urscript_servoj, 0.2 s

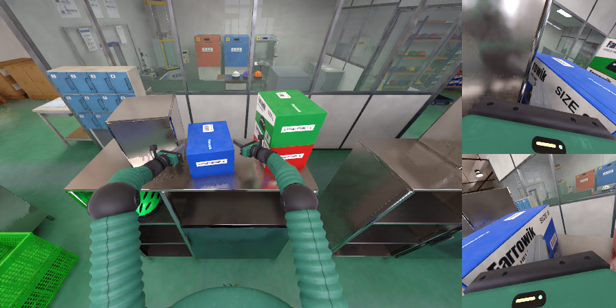R joints -3 61 -5 57 -69 -43 66, 841 -25 1407, 75 63 -18, 62 -77 -10, 0. L joints 14 49 -6 82 -58 -49 50, 792 269 1408, 92 -35 -18, -34 -93 11, 0. Torso joints 951. Base. Head 0 41. Camera 121 1 1947, 75 0 -66, 0 -100 0
servoj([-0.0518, 1.0666, -0.0839, 0.9920, -1.2110, -0.7447, 1.1438]) # right
rq_move(255) # right
servoj([0.2526, 0.8465, -0.1084, 1.4350, -1.0129, -0.8559, 0.8754]) # left
rq_move(255) # left
set_torso([0.951])
set_base([0.000, 0.000, 0.0000])
set_head([0.0015, 0.7195])

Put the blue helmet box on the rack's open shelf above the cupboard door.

servoj([-0.0656, 1.0529, -0.0732, 1.0160, -1.1951, -0.7408, 1.1260]) # right
rq_move(254) # right
servoj([0.2277, 0.8207, -0.1030, 1.4784, -0.9706, -0.8362, 0.8306]) # left
